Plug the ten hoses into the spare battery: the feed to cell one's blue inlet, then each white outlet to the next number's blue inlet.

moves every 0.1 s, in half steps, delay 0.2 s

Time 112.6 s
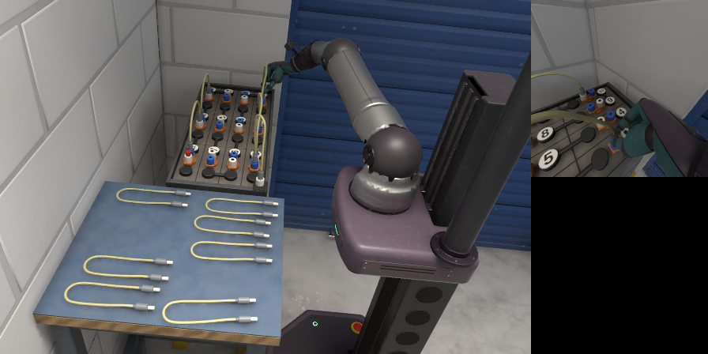C538 R510680611453583470447500585000t516536624i517554626m506544566r490543558l479541553e554609520

R520434470t500498500m500500502r500500502
R520422457m500501502
R521404438498500496500i500499500r500500501l500500502
R522388418496498495500
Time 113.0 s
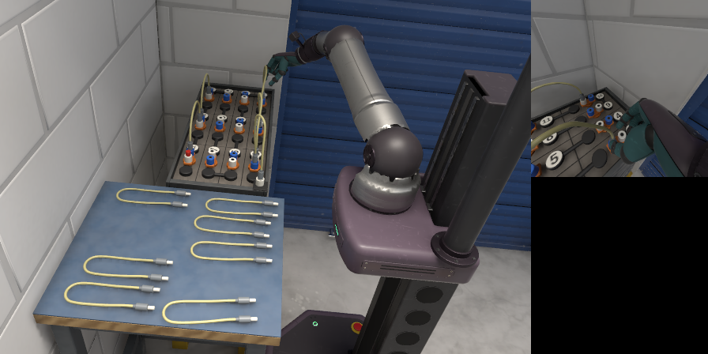C538 R514670609452584473449499586012t515528624i515566625m507543573r490540565l478539557e554599517

R523380397495496494500e484368418
R521378380492496491500l501500501e482368404
R520388364491496488500e481372390
R519398352489498484500
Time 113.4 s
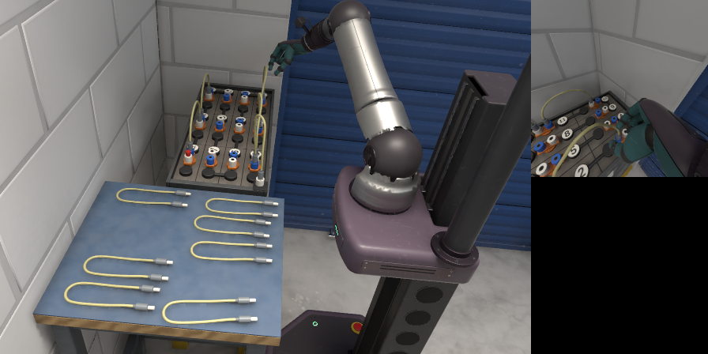C538 R517654599454584472449501586012t515528624i515565625m507544574r490540566l478539559e552581509

R519414339488498479500
R520430332487500475500
R519446326487500470500
R518458323487502468500
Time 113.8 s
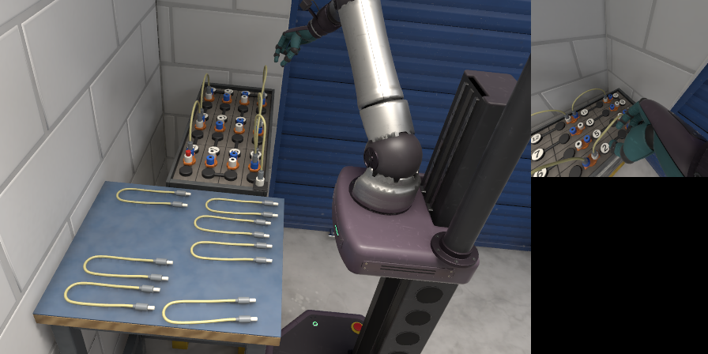C538 R520638578460586468449508586012t515528624i515565625m507544574r490540566l479539559e549561491

R518470328490502467500
R516480334490502467500
R512492346493504467500
R507500358494504468500
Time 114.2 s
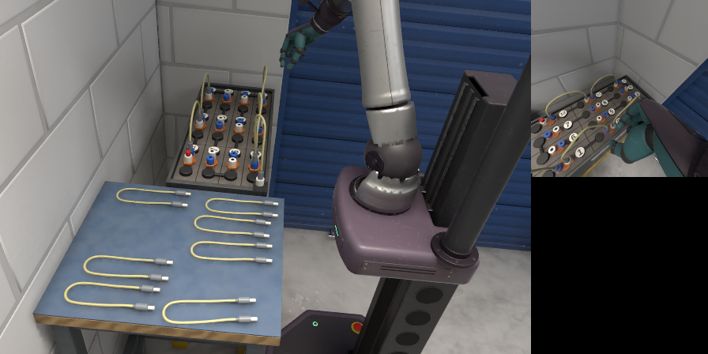C538 R523631552473589463452521585012t515528624i515565625m507544574r490540566l479539559e551547467

R503510364497504468500
R499518366499506464500
R494526365502506464500
R489534366506506462500
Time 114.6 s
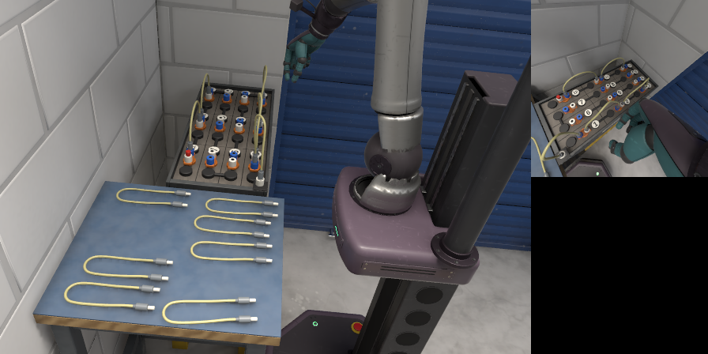C538 R525631529487591461458531585012t515528624i515565625m507544574r490540566l479539559e559540448

R481544366509506462500
R477554365511508458500
R472562368515508456500
R469570369519510454500
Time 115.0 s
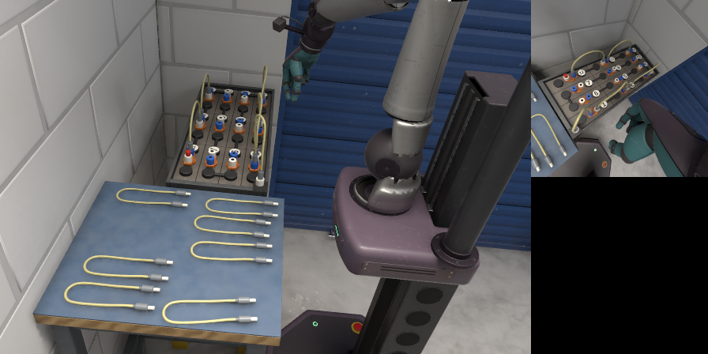C538 R524635508504592462468537587012t515528624i515565625m507544574r490540566l479539559e573538436

R466576376521510456500
R464578382521510456500
R464576395520510460500
R466574406519508464500
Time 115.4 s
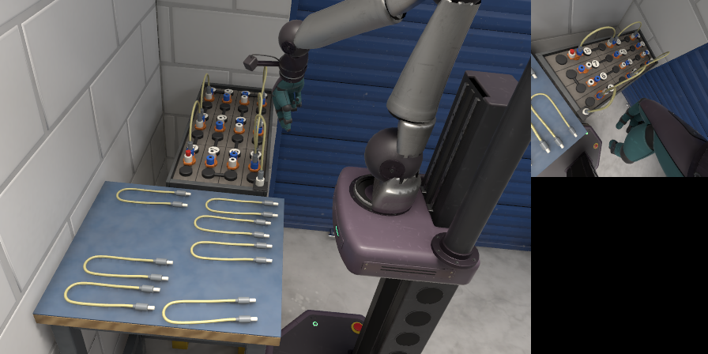C538 R520646488524592469480536591012t515528624i515565625m507544574r490540566l479539559e575538436

R466574412519508464500
R466576412519508464500
R468578413519508464500
R470578414518508466500
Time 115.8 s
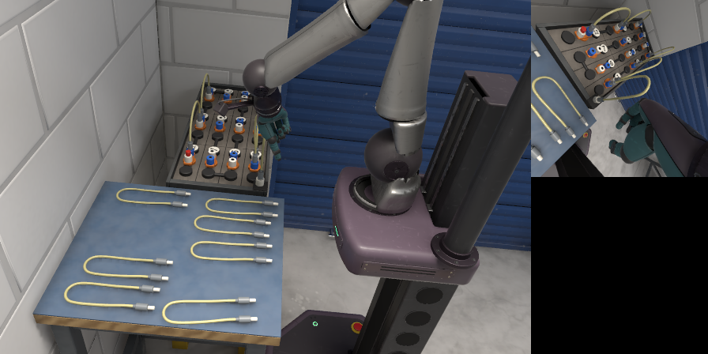C538 R516657473541588478491528595012t515528624i515565625m507544574r490540566l479539559e558539437

R474572422517508470500
R478568430516506472500
R480562437514506475500
R483558442513506477500
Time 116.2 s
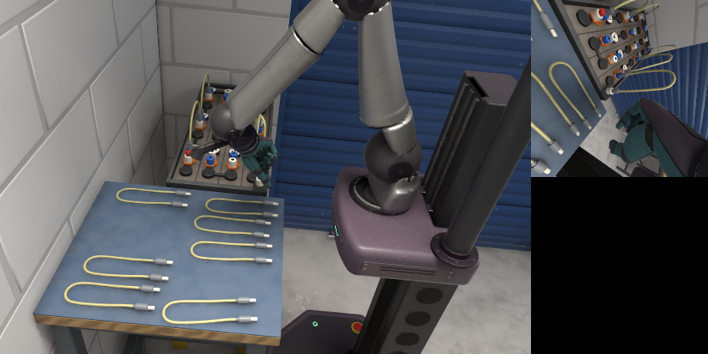C538 R511668461556581484499519598012t515528624i515565625m507544574r490540566l479539559e535547433

R486554449513506480500
R488552456512506481500
R492548461512504484500
R494546468511504486500
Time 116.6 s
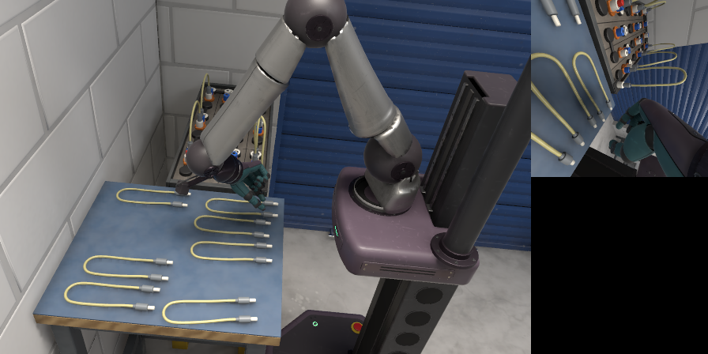C538 R508677451566574488505511599012t515528624i515565625m507544574r490540566l479539559e519557427

R498542473510502487500
R498538479509502492500
R502532484508502493500
R503528490
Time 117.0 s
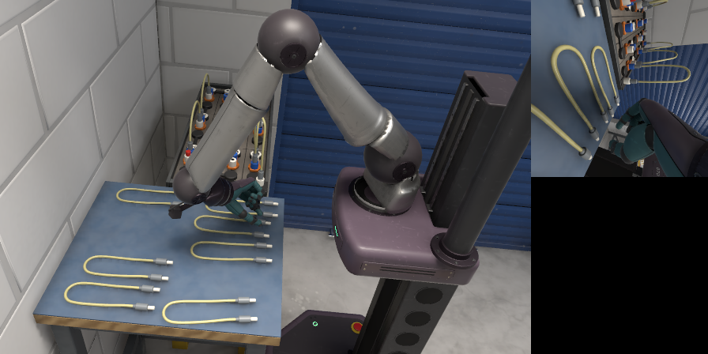C538 R507684446572569492507504600012t515528624i515565625m507544574r490540566l479539559e510566422

R505518496504502498500
hold
hold
R502500501
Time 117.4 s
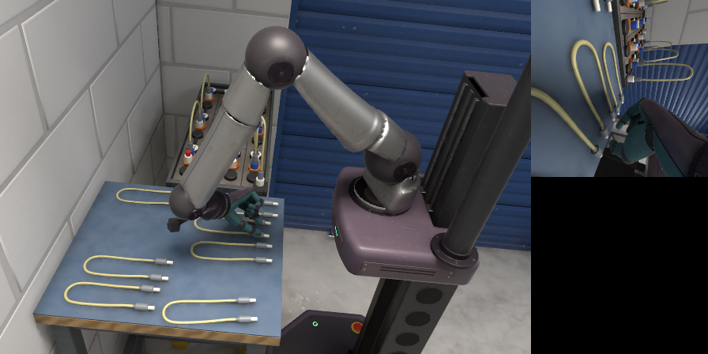C538 R507689444574567493508501600012t515528624i515565625m507544574r490540566l479539559e506571419

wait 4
R502500504
hold
hold
R502508504
R503516502
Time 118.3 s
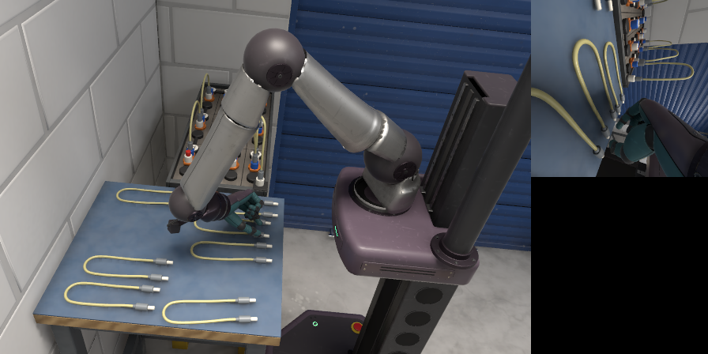C538 R507689444574567493509500600012t515528624i515565625m507544574r490540566l479539559e506572419

R503522502
R502526501
R502524501
R502522501
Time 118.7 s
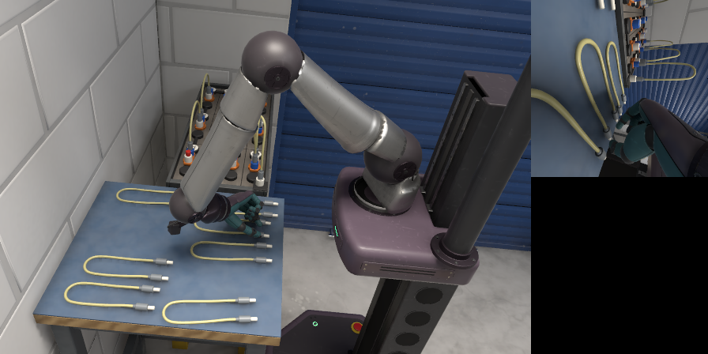C538 R507691444574567493509500600012t515528624i515565625m507544574r490540566l479539559e505573419

R503516502
hold
R503504502500500500500
hold
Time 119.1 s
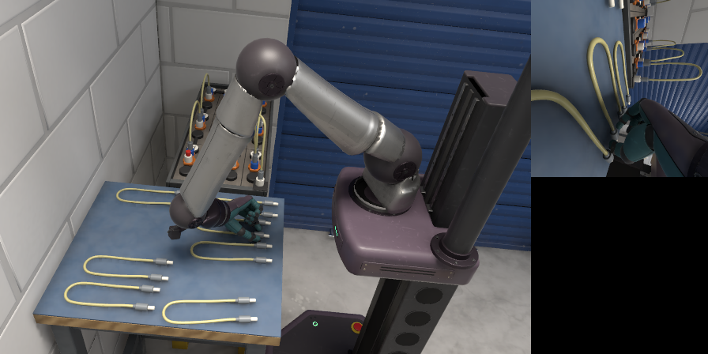C538 R507695444574567494509500600012t515528624i515565625m507544574r490540566l479539559e503576418

hold
R502498501t500505500i500497500
hold
R502496501i500497500
Rt500504500i500497500
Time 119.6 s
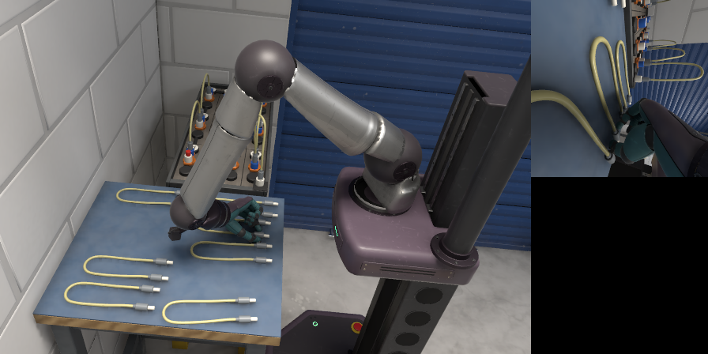C538 R508695444574567494509500600011t515528624i515565625m507544574r490540566l479539559e503576418

Rt500504500i500497500
Rt500504500i500496500
Rt500502499i500498499
Rt500507497i501493497m500500498r500500498l500500499
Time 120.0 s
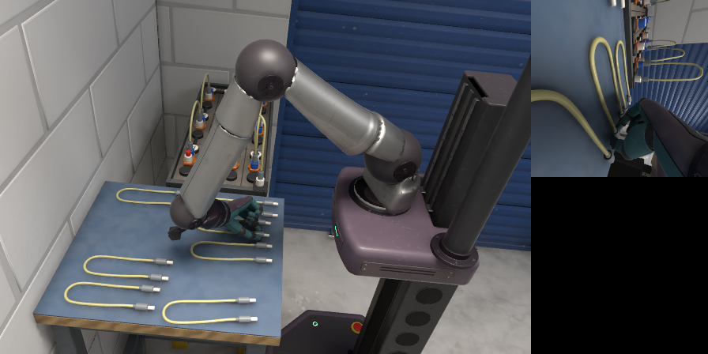C538 R508695444574567494509500600004t515534624i516562625m507544574r490540566l479539559e503576418

Rt501512496i502488496m500500497r500500497l500500497
Rt501513495i502488496l501500497
Rm500500497r500500497
Rt501513496i502488496m500500497r500500497l501501498
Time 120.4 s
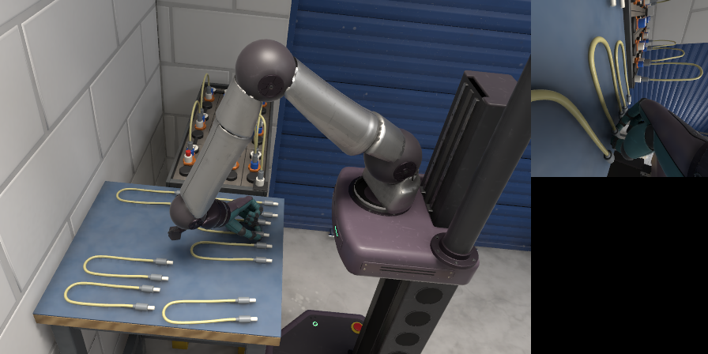C538 R508695444574567494509500600002t515535624i516560625m507544573r490540565l479539559e503576418

R502498501t502515495i503486495m500500497l501500498
R502488501503500502500t502517494i503484494m500500497r500500497l500500498
R503476500505502506500m500500497l500500498
R504458498512502511500i502483494m500500497r500501497l500500498
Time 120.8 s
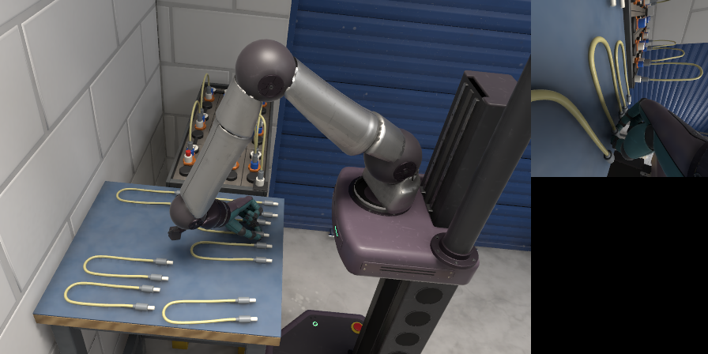C538 R508695444574567494509500600001t515536624i516560625m507544569r490540561l479540555e503576418

R504444498514504515500m500500497l500501498
R500432503516506522500t502517494m500500497r500501498
R498424509516508525500
R496418515518510529500
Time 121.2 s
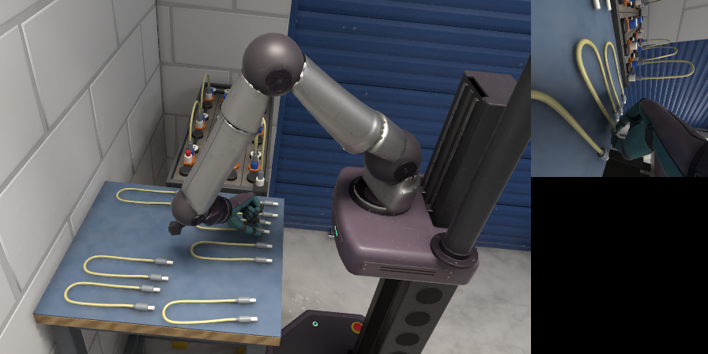C538 R508691444571570495509497600001t515536624i516560625m507544566r490540559l479540553e507572416

R496412522520512533500m500501499r500501499l500501499
R493402532520514540500
R489392542522516547500
R485380554523518555500r499501499
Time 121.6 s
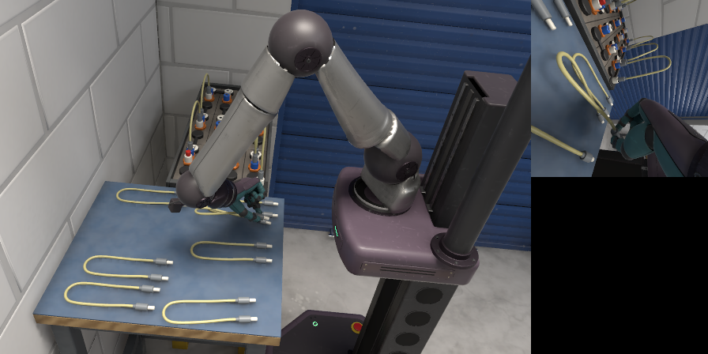C538 R507680445561579499514490598001t515536624i516559625m507544564r490541557l478541552e517562416

R482370564526520562500
R482366574526520565500
R480368583525522567500
R480378596525522564500
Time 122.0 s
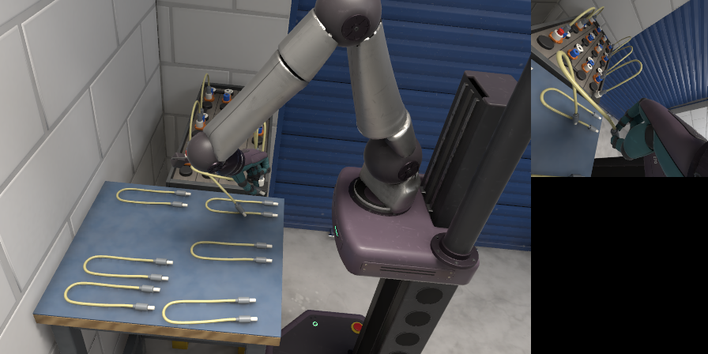C538 R503662452536593506528483595002t515536624i516559625m507545563r490542556l478542551e534549419

R478388609521522561500
R481400624519520554500
R482410637515520549500
R484420651510518543500
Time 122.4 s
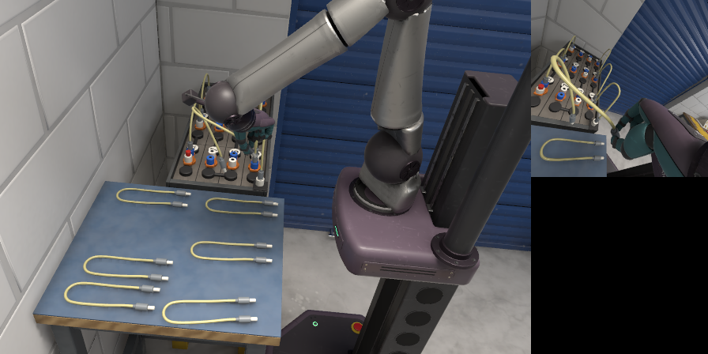C538 R499645464508599514542484589002t515536624i516559625m507545563r489542556l478542551e554541427

R486430660507516538500
R488442669504514531500
R490454676502512527500
R490464678500512520500
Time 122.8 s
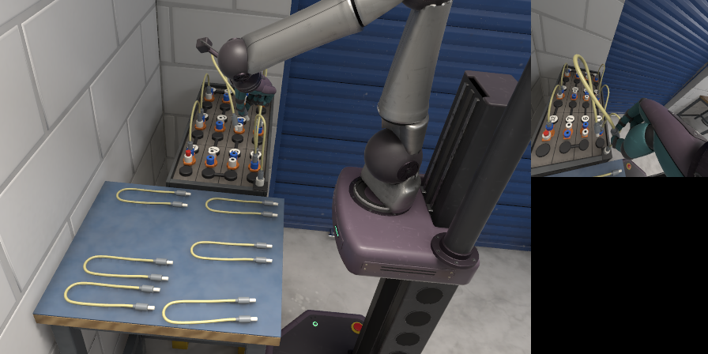C538 R494630488483596522556491582002t515536624i516559625m507545563r489542556l478542551e563539433

R494472681498510516500
R494480684496508512500
R496486685494508511500
R496494685494508508500
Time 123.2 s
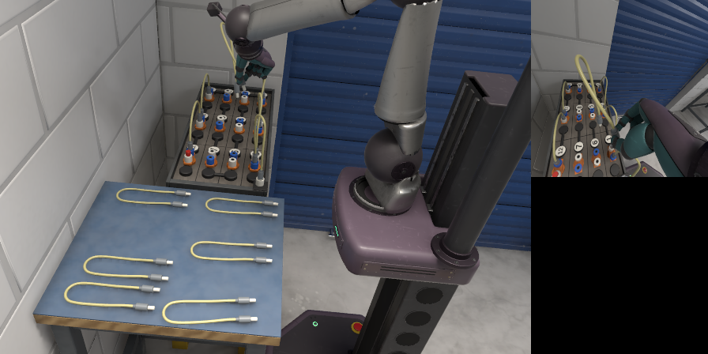C538 R492624514473593523562499579002t515536624i516559625m507545563r489542556l478542551e557539434

R497500686496510509500e399542587
R498508684497510508500e406550604
R500516683500512507500e416560617
R501526681501514506500
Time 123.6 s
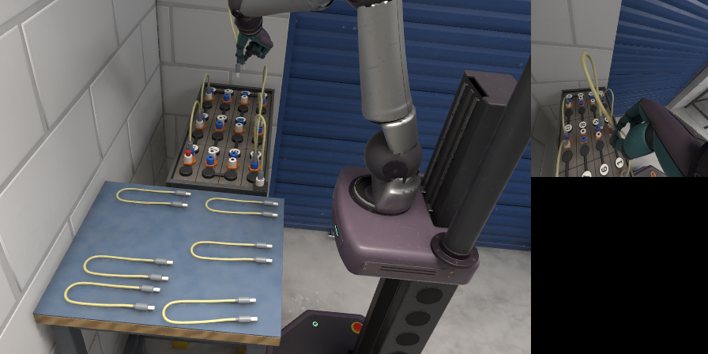C538 R491622542469593522566504575002t515536624i516559625m507545563r489542556l478542551e541544442

R502534677504514505500
R502546672508518503500
R505558669512520504500
R505576662516522502500
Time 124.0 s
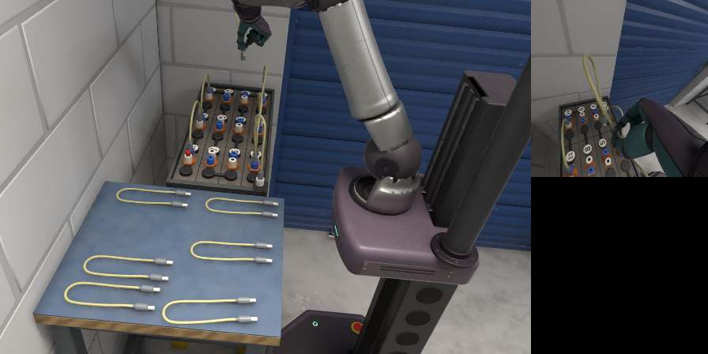C538 R490625569468592524571506571002t515536624i516559625m507545563r489542556l478542551e529554460

R507590653519526502500
R509608640522528501500
R509620624523528503500
R509634604524528505500
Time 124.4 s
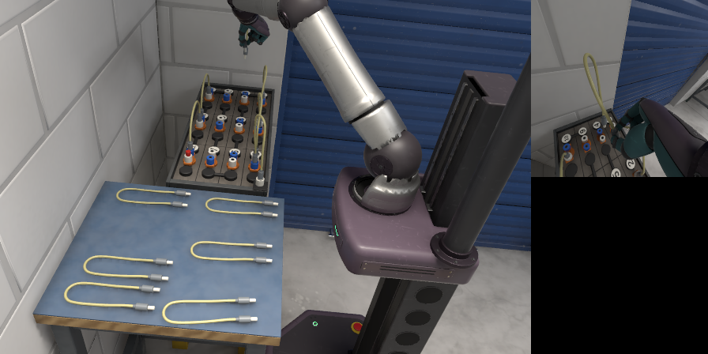C538 R491632592470590532577503564002t515536624i516559625m507545563r489542556l478542551e520570478

R507642583522528507500t503517494r500501500
R505646559520526510500
R505642539517524510500
R503628520514518511500
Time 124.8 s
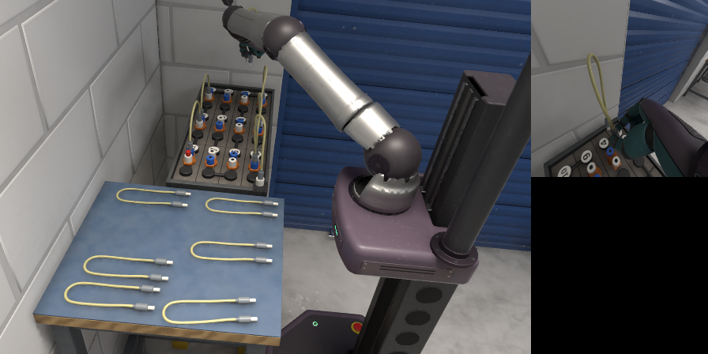C538 R493652614475584548587497550002t515536624i516559625m507545563r490543556l478542551e514592492

R502608507513514510500
R501582498508510509500t501518493i503483493
R502558494507508508500
R502534494
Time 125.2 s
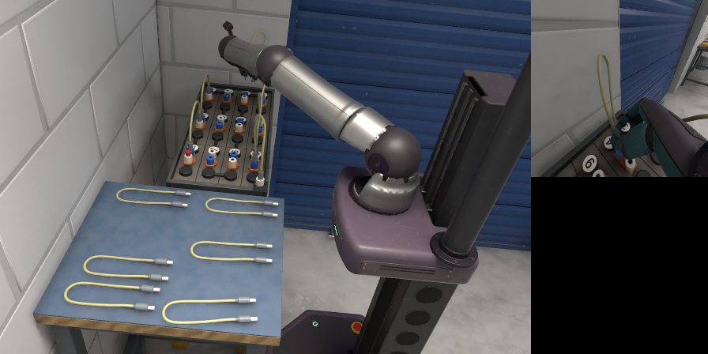C538 R493672619477579557592498540002t516536624i516560625m507545563r490543556l478542551e512610497

hold
hold
hold
hold
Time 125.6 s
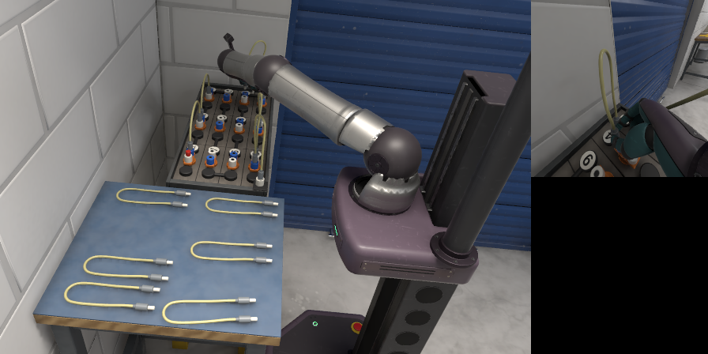C538 R493679619477577560593500536001t516536624i517560625m507545563r490543556l478542551e511615497

hold
hold
R501498496
R502498494
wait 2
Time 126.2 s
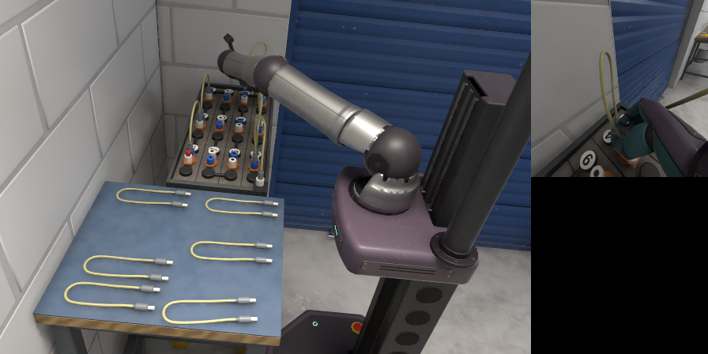C538 R493680619477577560593500536001t516536624i517560625m507545563r490543556l478542551e511615497

R502496497
hold
hold
R504500495501500498500
R503504492
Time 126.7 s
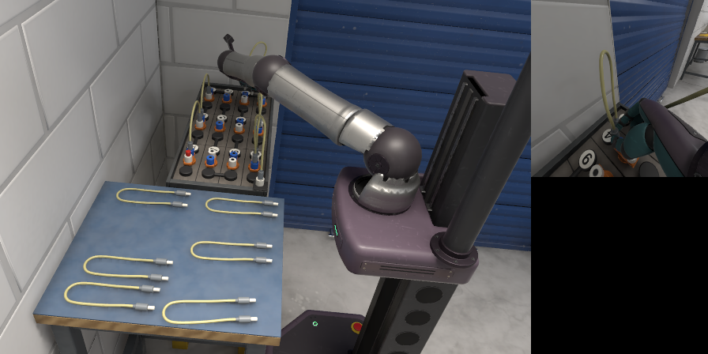C538 R493680619477577560593500536001t516536624i517560625m507545563r490543556l478542551e510615497

R503508492
R503510492501500498500
R504510495
R504510495
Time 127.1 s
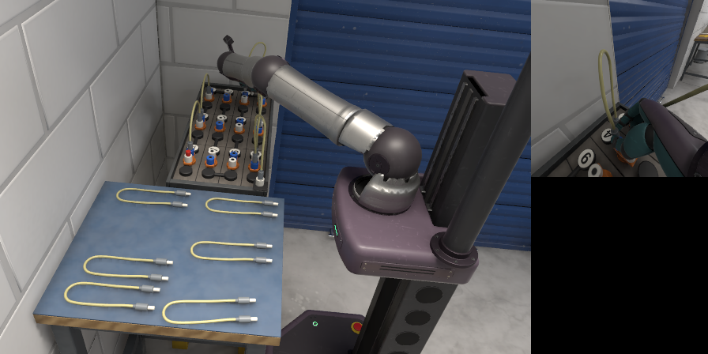C538 R493681618477576560593499537001t516536624i517560625m507545563r490543556l478542551e510615496

R504508495
hold
hold
hold
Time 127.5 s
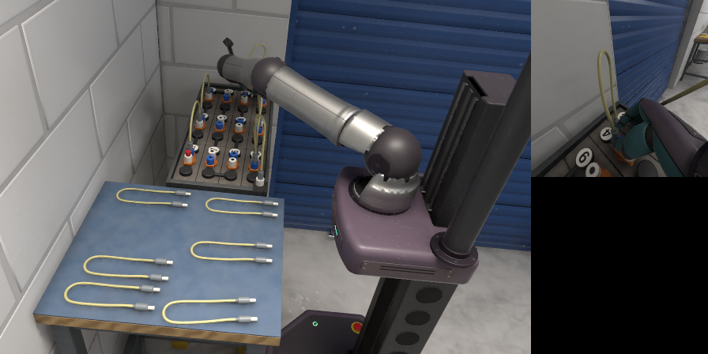C538 R494682617477576560593499537001t516536624i517560625m507545563r490543556l478542551e509616496

R502500497
hold
hold
hold
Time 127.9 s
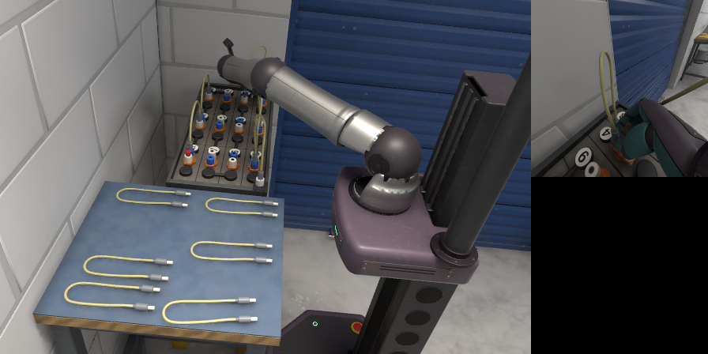C538 R494682617477576560593499537001t516536624i517560625m507545563r490543556l478542551e509616496

hold
hold
hold
hold
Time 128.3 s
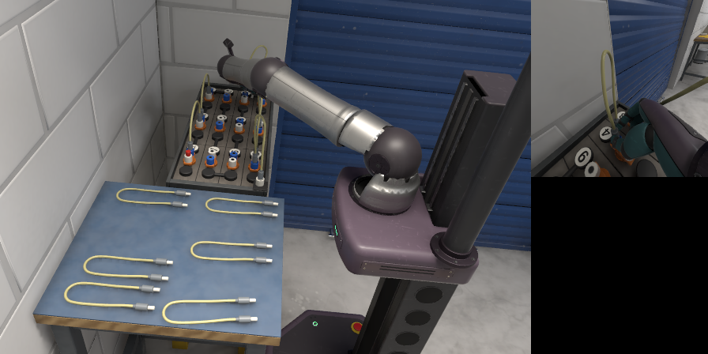C538 R494683617477576560593499537001t516536624i517560625m507545563r490543556l478542551e509616496

R501502498
R502506497
R502510497
R502512497
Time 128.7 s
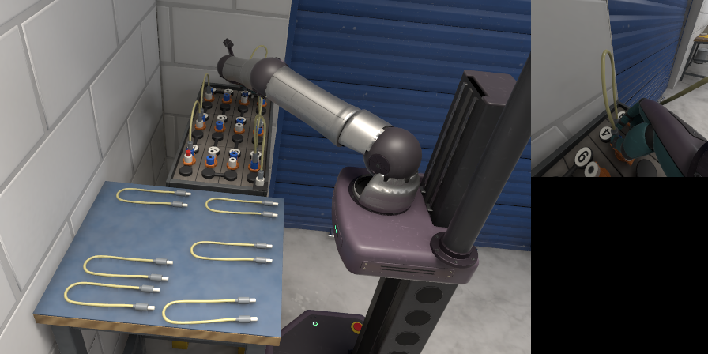C538 R494683617477576560593499537001t516536624i517560625m507545563r490543556l478542551e509616496

R502516497
R501518498
R501520498
R501518498
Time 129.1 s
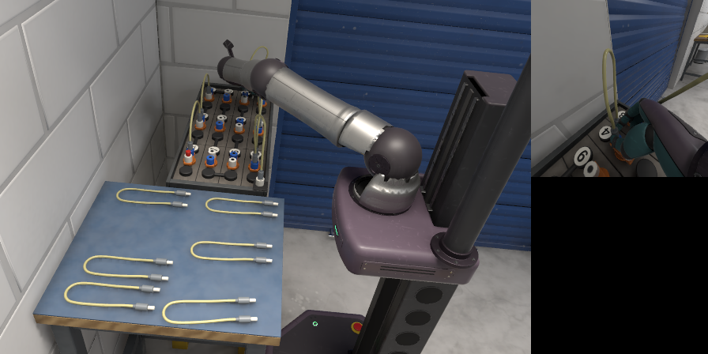C538 R494684617477576561593498537001t517536624i517560625m507545563r490543556l478542551e509617496

hold
R501518498
hold
hold
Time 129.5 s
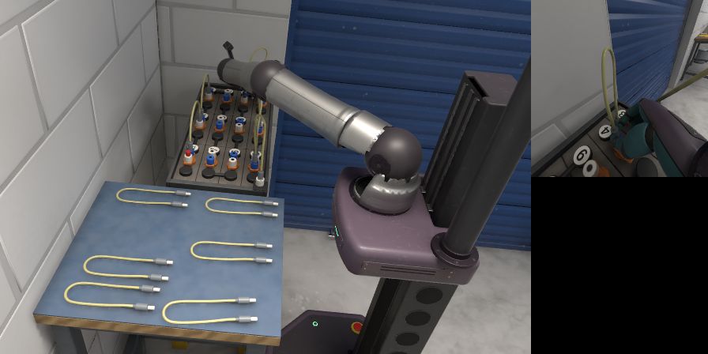C538 R494685617477576561593498537001t517537623i517560625m507545563r490543556l478542551e509618496

R501504498t499516494i502483494
R503494500500500500500t499513496i501486495m500499501r500500501l500500501
R502482501t498504499i500494498m500499505r500498504l501498503
R502472504500500503500t498495501i499502500m499499509r500498508l501497505
R502464507t498494501i499504501m499499505r500499504l500499504
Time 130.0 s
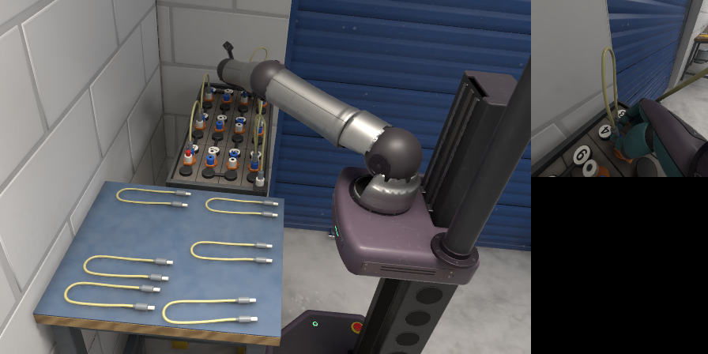C538 R494685617477576561593498537001t518537623i517560625m507545563r490543556l478542551e509618495

R504460505t499494500m500500502r500500502l500500503
R503472502499500502500m500500502r500500502
Rl501500502
Rt500500501r500500502
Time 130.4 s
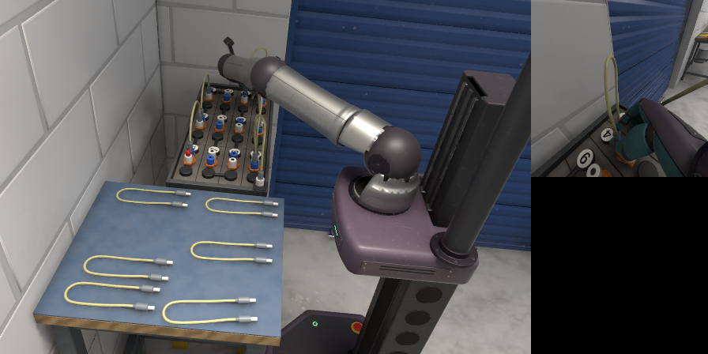C538 R494681618477576561593499537008t515531624i515564626m506544570r490541562l478540556e509615496

Rt500501500m500500502r500500502l500500502
Rt500501500m500500502
Rm500500502r500499501l500500501
Rt500505500i501493500
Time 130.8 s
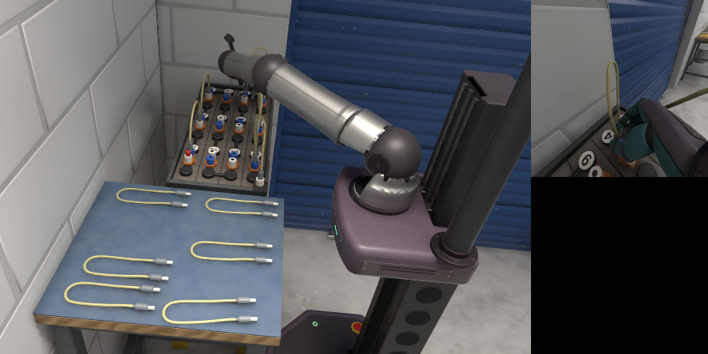C538 R494679618476576560593500537009t515530624i515564626m506543573r490541565l478539559e510614496

R501496498
R501494498i501492499
Rt500504500i501493499
Rt500504500i501494500
Rt500504500
